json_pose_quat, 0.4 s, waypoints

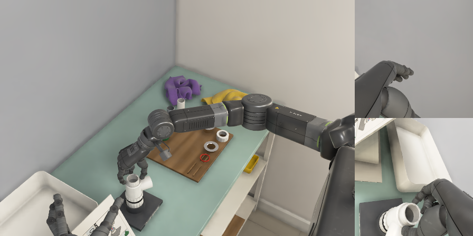R 611 -55 159, -1 -1 -100, 69 72 -1, 28, tips 15 17 124, 15 77 126, 6 43 74, -10 41 63, -22 39 58. L 484 280 520, 42 -89 17, -90 -43 -1, 96, tips 15 12 123, 21 -106 124, 4 -106 125, -13 -107 122, -28 -104 102. Base. Camera 139 614 1142, 32 -68 -66, -90 -44 2
{"right": {"position": [0.611, -0.055, 0.159], "rotation": [0.002, -0.372, -0.928, 0.007], "gripper": 0.028, "thumb": [0.015, 0.017, 0.124], "index": [0.015, 0.077, 0.126], "middle": [0.006, 0.043, 0.074], "ring": [-0.010, 0.041, 0.063], "little": [-0.022, 0.039, 0.058]}, "left": {"position": [0.484, 0.280, 0.520], "rotation": [0.406, 0.541, -0.348, 0.649], "gripper": 0.096, "thumb": [0.015, 0.012, 0.123], "index": [0.021, -0.106, 0.124], "middle": [0.004, -0.106, 0.125], "ring": [-0.013, -0.107, 0.122], "little": [-0.028, -0.104, 0.102]}, "base": [0.000, 0.000, 0.000]}

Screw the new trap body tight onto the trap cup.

{"right": {"position": [0.611, -0.054, 0.160], "rotation": [0.000, -0.105, -0.994, 0.002], "thumb": [0.015, 0.016, 0.124], "ring": [-0.010, 0.041, 0.066], "little": [-0.021, 0.039, 0.060]}, "left": {"rotation": [0.406, 0.540, -0.349, 0.649]}}
